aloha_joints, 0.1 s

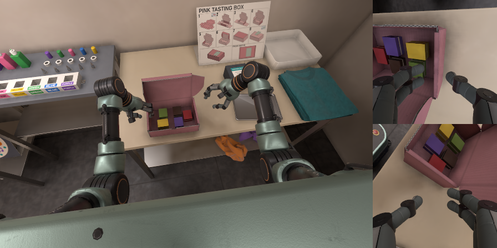R joints 20 10 86 40 -93 -34, 569 -183 128, 20 50 -84, 73 49 47, 39, tips 0 -29 145, 12 28 146, -12 28 147. L joints 19 -8 88 9 -98 -86, 549 125 103, 14 -27 -95, 1 96 -28, 35, tips 0 27 146, 12 -25 147, -12 -25 147. Torso joints 803. Base. Camera 119 -9 747, 49 -6 -87, -13 -99 0
[0.338, -0.134, 1.532, 0.149, -1.714, -1.496, 0.28, 0.000, 0.027, 0.146, 0.012, -0.025, 0.147, -0.012, -0.025, 0.147, 0.357, 0.167, 1.499, 0.690, -1.620, -0.594, 0.31, 0.000, -0.029, 0.145, 0.012, 0.028, 0.146, -0.012, 0.028, 0.147, 0.803, 0.000, 0.000, 0.000]

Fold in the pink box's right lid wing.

[0.338, -0.133, 1.532, 0.149, -1.713, -1.496, 0.28, 0.000, 0.026, 0.146, 0.012, -0.025, 0.146, -0.012, -0.026, 0.147, 0.395, 0.224, 1.433, 0.827, -1.540, -0.328, 0.32, 0.000, -0.029, 0.145, 0.012, 0.028, 0.146, -0.012, 0.028, 0.146, 0.803, 0.000, 0.000, 0.000]
